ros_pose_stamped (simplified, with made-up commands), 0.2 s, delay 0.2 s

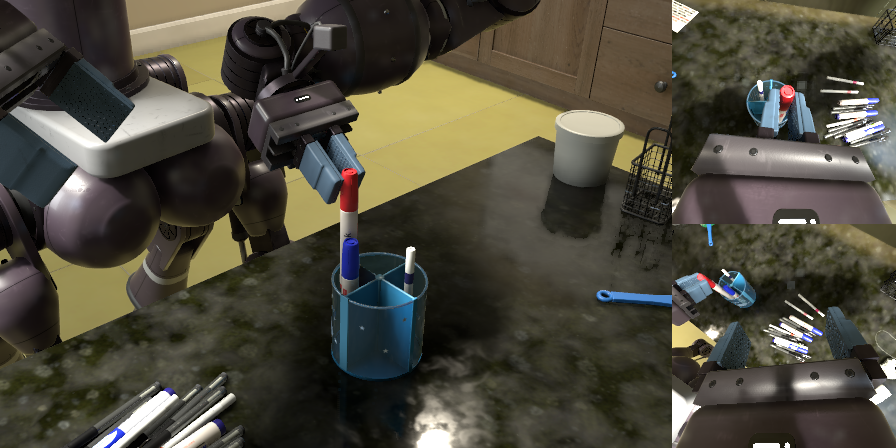R 525 -255 317, 61 44 -65, 60 -80 2, 94. L 530 4 192, 87 -16 -46, -20 -98 -4, 15. Camera 984 -479 544, -59 62 -52, 72 69 1
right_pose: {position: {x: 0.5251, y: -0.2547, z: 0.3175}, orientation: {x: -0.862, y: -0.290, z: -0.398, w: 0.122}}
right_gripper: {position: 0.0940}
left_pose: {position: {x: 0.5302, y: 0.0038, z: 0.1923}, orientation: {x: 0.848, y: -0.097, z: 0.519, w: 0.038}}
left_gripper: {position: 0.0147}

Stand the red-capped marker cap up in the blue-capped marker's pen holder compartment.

left_pose: {position: {x: 0.5290, y: 0.0055, z: 0.1418}, orientation: {x: 0.849, y: -0.097, z: 0.519, w: 0.039}}
left_gripper: {position: 0.0000}
